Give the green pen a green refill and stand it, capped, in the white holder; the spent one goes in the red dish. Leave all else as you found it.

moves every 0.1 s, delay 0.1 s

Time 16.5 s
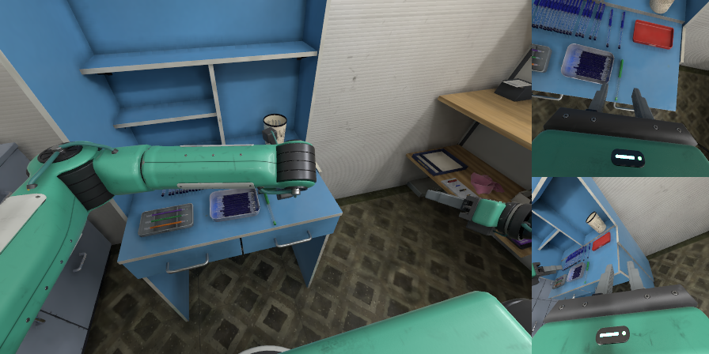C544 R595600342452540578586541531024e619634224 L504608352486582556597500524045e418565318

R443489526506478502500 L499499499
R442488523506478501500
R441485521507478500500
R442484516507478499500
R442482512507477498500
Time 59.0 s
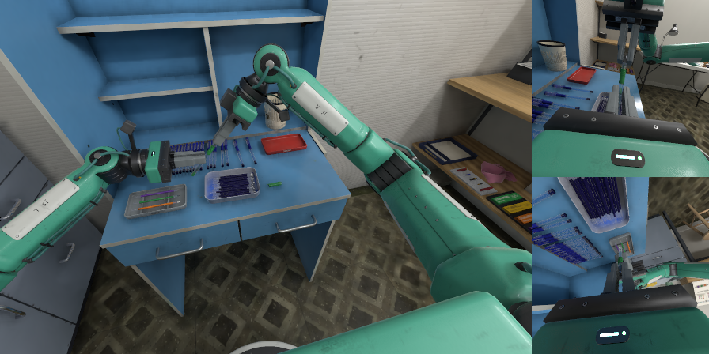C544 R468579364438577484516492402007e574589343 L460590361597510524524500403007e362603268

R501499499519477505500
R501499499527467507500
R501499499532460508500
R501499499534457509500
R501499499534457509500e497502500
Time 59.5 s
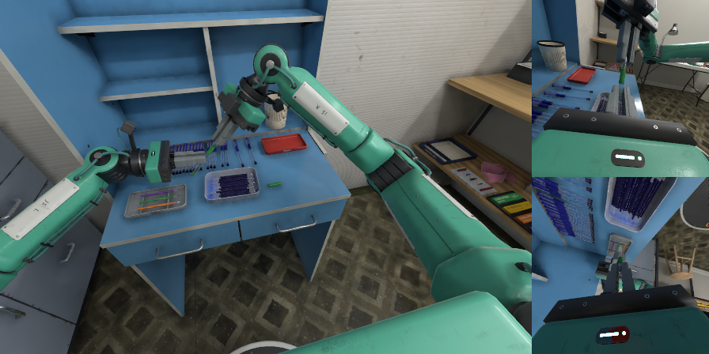C544 R468579364438576484565540436007e574588343 L460590360597510524524500403007e362603268

R501498499535457509500
R501498499535457509500
R501498499535457509500
R501499499534457509500
R501499499534457508500
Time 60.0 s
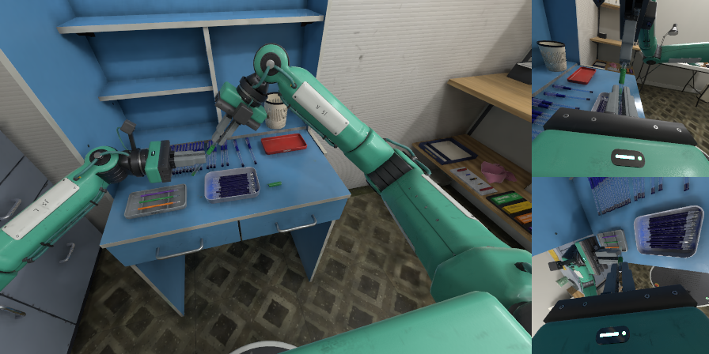C544 R468579364437576485574564519007e574589343 L460590361597509524524500403007e362603268

R501499499534457509500
R501498499534457509500e497504499
R501499499534457509500
R501499499535457509500
R501499499535457509500
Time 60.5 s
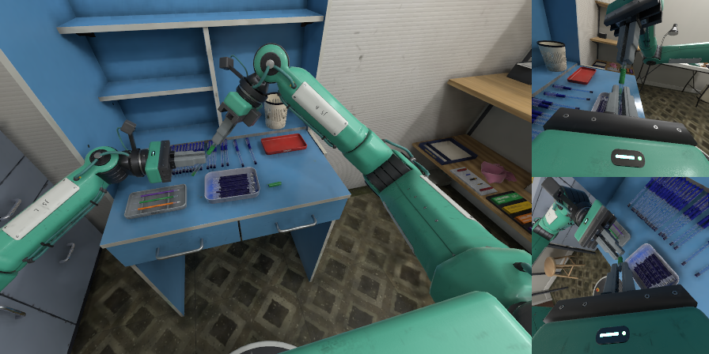C544 R468579364438576484519534592007e573589342 L460590361597510524524500403007e362603268

R501498499534458508500
R501498499534457508500
R501499499534457509500
R502499500534457509500
R502498500534457509500
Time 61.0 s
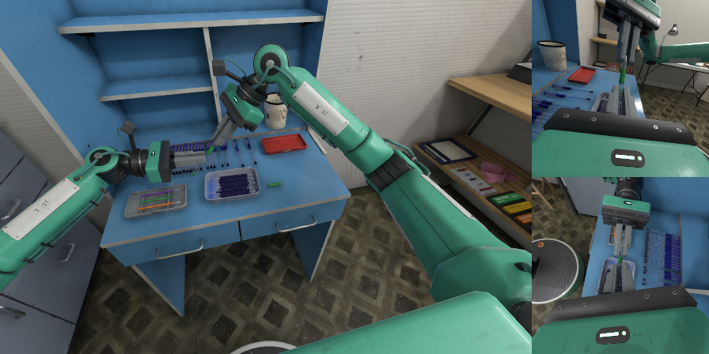C544 R468579364437576484441466573007e574589342 L460590361597510524524500403007e362603268

R501498499534458508500e497502500
R501498499534458509500
R501498499534457509500
R502498500534457509500
R502498499535457509500
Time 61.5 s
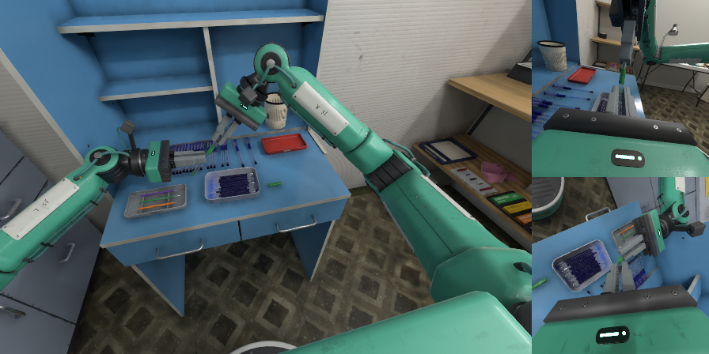C544 R468578364437576484425435484007e574589342 L460590361597509524525500403007e362603268

R501499499535457509500
R500499499531461507500
R500499499524470506500
R500499499516481504500
R501500499507491502500
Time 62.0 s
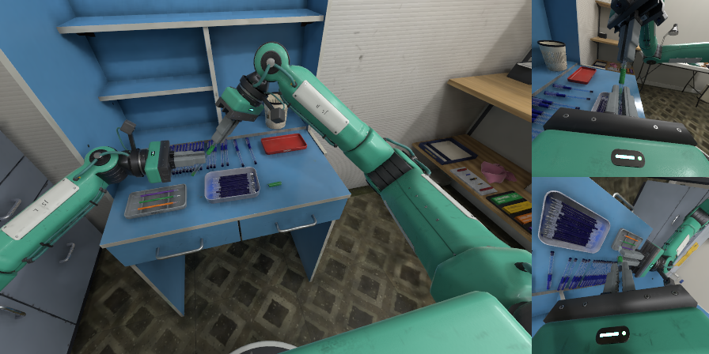C544 R468578364437576484460451422007e574588343 L460590361597510524525500403007e362603268

hold
R501499499500500500500
hold
R502497500
R506493501
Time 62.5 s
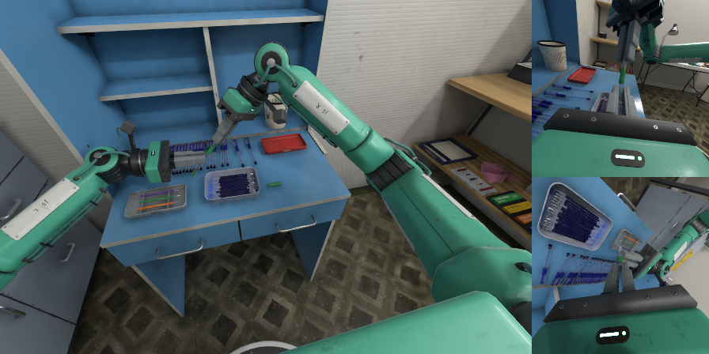C544 R469578364438577484464454419007e574588343 L460590361597510524524500403007e362603268

R511488502500501499500
R516484504
R519489506500504496500e506493501
R519502508499508492500
R520515510498513487500
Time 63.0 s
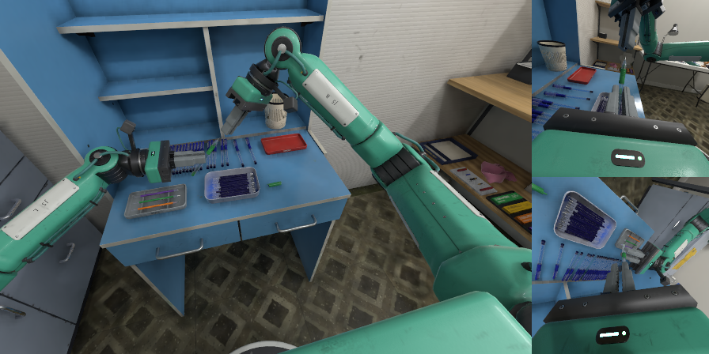C544 R476574367441580487456456422007e577585343 L460590361597510524525500403007e361603268

R523523512498518484500
R527526514498520481500
R529529515497521479500e514480501
R530529515497522479500e513476502
R531529515498522479500e512472502
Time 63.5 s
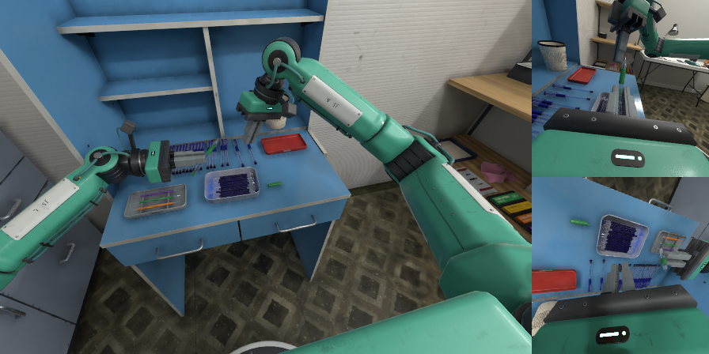C545 R488587374466594498423471443007e582580343 L460590361597510524525500403007e362603268

R530531514498521479500e508473502
R529535513498520480500e504477502
R522540509498516485500e502487501 L500500499500500502500
R514543505499510491500e500501500 L501500500498500506500
R507541502500505495500e499511499 L502500499497500512500
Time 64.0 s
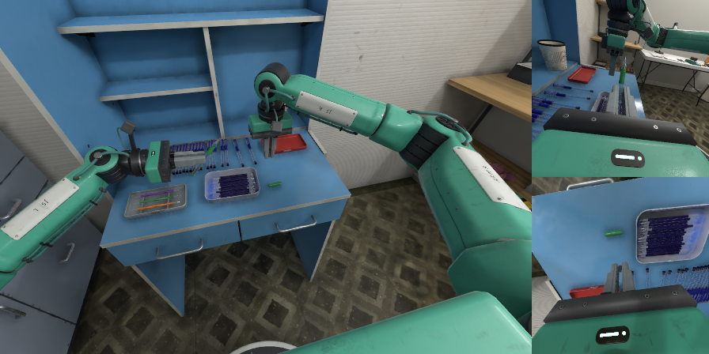C544 R501606380498600500404498473007e587568344 L460590361596511524524500403007e361603268

R503539500 L503501499496500517500
R501531499500500500500 L503503499494500522500
R501522499 L503503499493500526500
R501512499 L502502499493500528500
L502502499493500528500
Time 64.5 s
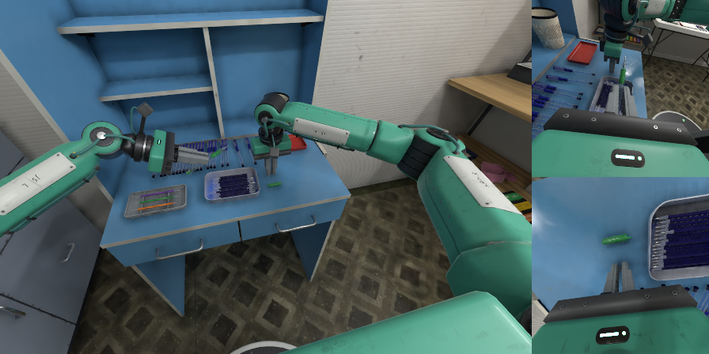C545 R503623380500600500403500476007e588575342 L462593361583552521525500403007e358580278

R500500499 L501502499493500527500
L499501499494500524500
L499501499495500519500
L500500499496500514500
L500500499498500508500
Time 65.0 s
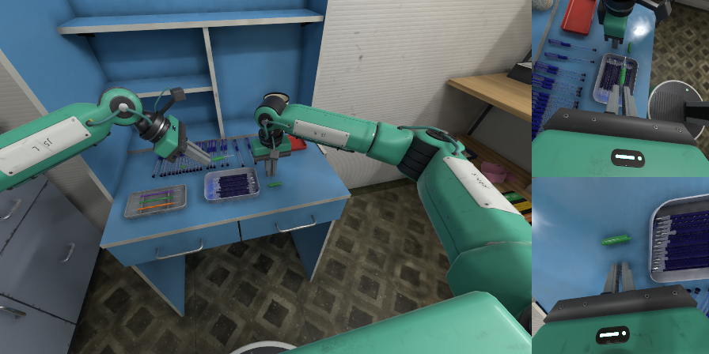C545 R502624380500600500403500476007e587575342 L461594361559579515525500403007e363565287

hold
hold
hold
R500499499500500500513
hold
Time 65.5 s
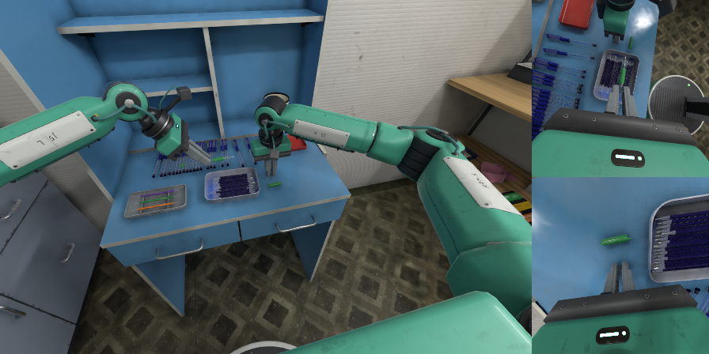C545 R502624380500600500403500476017e588575342 L461594361555582514525500403007e365562289

hold
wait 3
R500494499
R500485499
R500473499500501500500
R499463499499503501500
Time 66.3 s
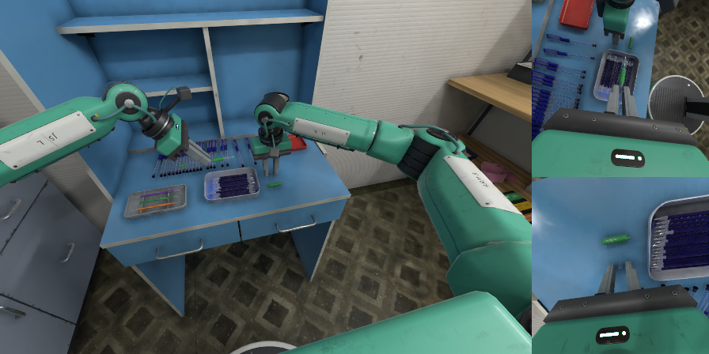C545 R502620380500600500403500476020e587573343 L461594361555582514525500403007e365562289

R498462497498507502500
R496468495496513503500
R495477493493519504500
R493485492491523505500
R492491491490526506500
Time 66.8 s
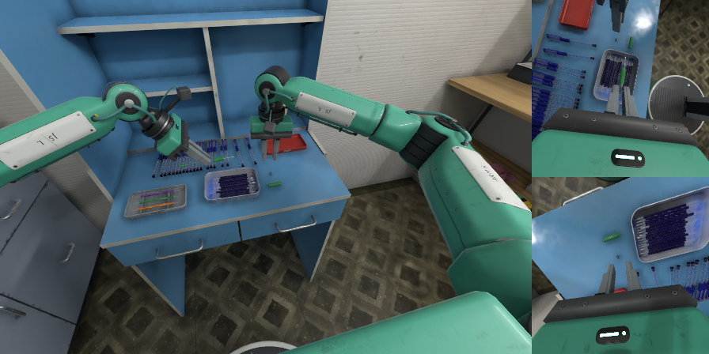C545 R501605379495600494400495493020e587568344 L461594361555582514525500403007e365562289

R491492490490527506500
R491491490490528506500
R491491491490528506500
R491491491490528507500
R490491492490527507500
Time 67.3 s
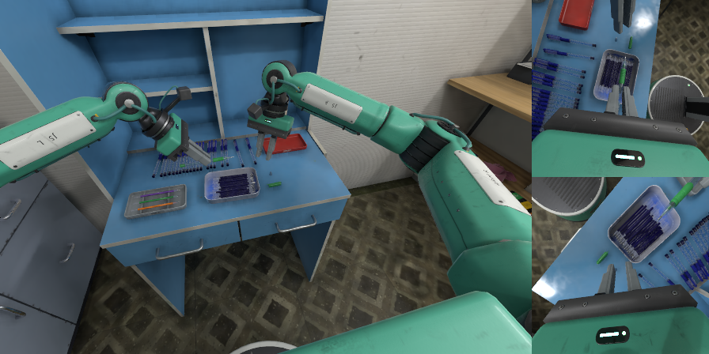C545 R496600374477595481413488547020e589572342 L461594361555582514525500403007e365562289

R490491492490528506500
R491491492490528506500
R491490492490527507500
R491490493490527507500
R490492493490525506500
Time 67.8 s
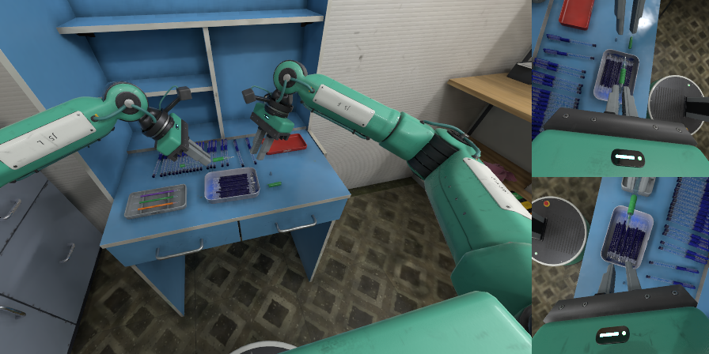C545 R491596371458589481443491582020e594575340 L461594361555582514525500403007e365562289

R489493494492522505500
R484496493494516504500
R477499492497509502500
R474501492499504501500
R477501493
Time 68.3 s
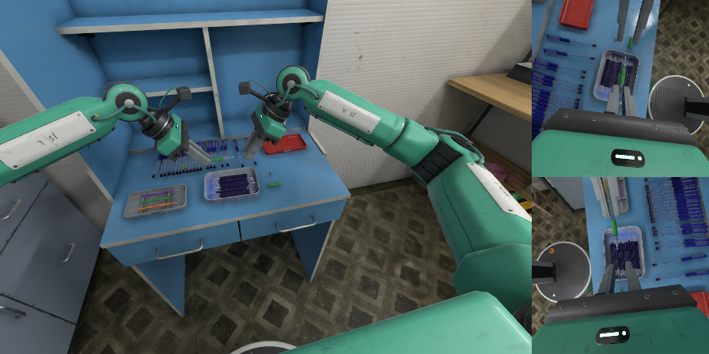C545 R482593367446583486475500597020e592577340 L461594361555582514525500403007e365562289

R486501496
R494499497
Re499497501
hold
hold
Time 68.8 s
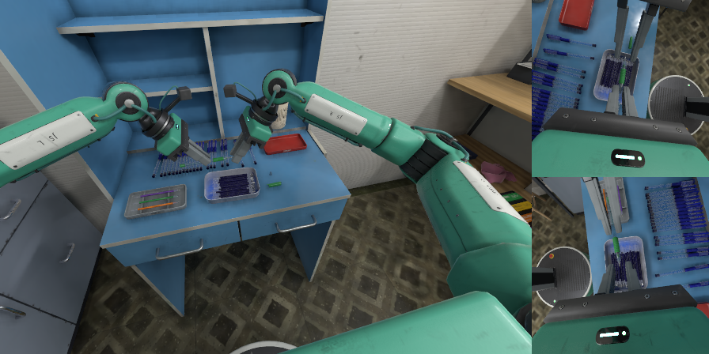C545 R477594366445583486476500597020e590576341 L461594361555582514525500403007e365562289

hold
R501500500500500500480
hold
R500499499
hold
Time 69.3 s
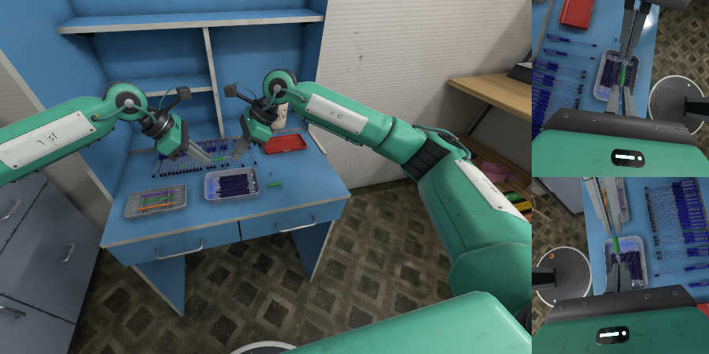C545 R477594366445583486476500597001e590576341 L461594361555582514525500403007e365562289

hold
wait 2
R508499501
R518499504
R531498507 L501499499500500501500
R540498509
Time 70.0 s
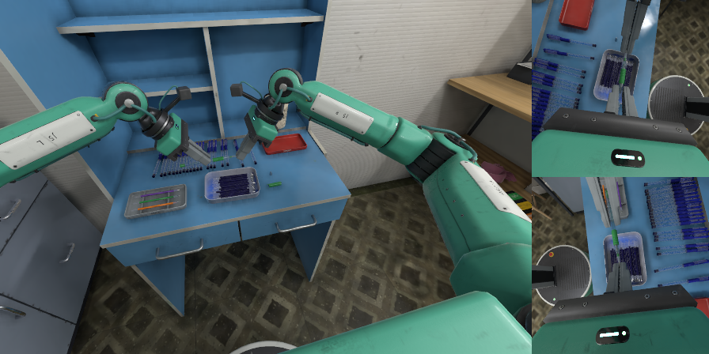C545 R482594367445583486476500597001e593576340 L461594361555582514525500403007e365562289

R547498511
R548499512
R547499512
R545501515500501499500
R536507525500504498500
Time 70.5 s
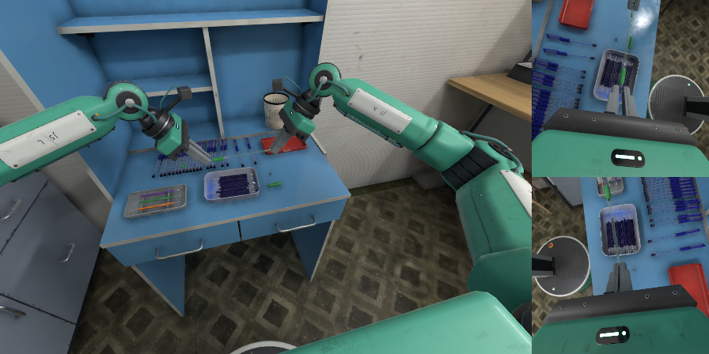C544 R508594375445583487476500597001e611576331 L461594361555583514525500403007e365562289

R526514536500508498500 L499499498
R521519545500510497500 L494495495
R522522550500511496500 L488490491
R522522552501512496500 L480482486
R522522552501513497500 L473477481
